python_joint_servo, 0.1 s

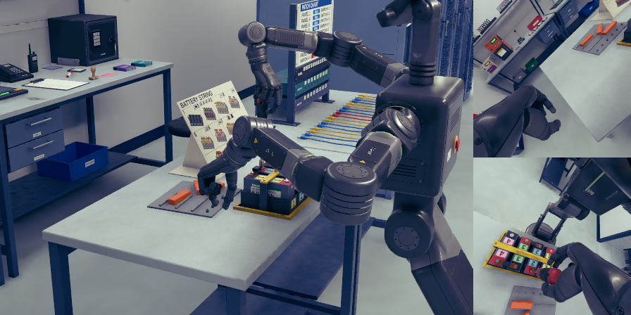R joints 109 25 -94 68 121 -109 -118, 489 -158 308, 30 -7 -95, -92 24 -31, 38, tips 15 20 124, 24 73 125, 6 73 125, -10 40 66, -21 39 60. L joints 134 96 -127 128 76 -65 26, 367 372 200, 0 0 -100, -99 17 0, 6, tips 16 -32 124, 16 -62 126, 6 -43 74, -10 -40 66, -22 -39 59. Torso joints 374. Base. Camera -306 1658 792, 42 -85 -31, -90 -44 0
right.servo_j([1.899, 0.444, -1.648, 1.192, 2.118, -1.902, -2.060])
right.gripper.move(0.038)
right.move_thumb(0.015, 0.020, 0.124)
right.move_index(0.024, 0.073, 0.125)
right.move_middle(0.006, 0.073, 0.125)
right.move_ring(-0.010, 0.040, 0.066)
right.move_little(-0.021, 0.039, 0.060)
left.servo_j([2.344, 1.681, -2.213, 2.235, 1.318, -1.129, 0.457])
left.gripper.move(0.006)
left.move_thumb(0.016, -0.032, 0.124)
left.move_index(0.016, -0.062, 0.126)
left.move_middle(0.006, -0.043, 0.074)
left.move_ring(-0.010, -0.040, 0.066)
left.move_little(-0.022, -0.039, 0.059)
torso.move(0.374)
base.move(0.000, 0.000, 0.000)

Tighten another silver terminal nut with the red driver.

right.servo_j([1.969, 0.413, -1.767, 1.207, 2.109, -1.945, -2.534])
right.move_thumb(0.015, 0.021, 0.124)
right.move_index(0.024, 0.072, 0.125)
left.servo_j([2.343, 1.680, -2.213, 2.236, 1.317, -1.128, 0.459])
left.move_thumb(0.015, -0.032, 0.124)
left.move_little(-0.021, -0.039, 0.059)
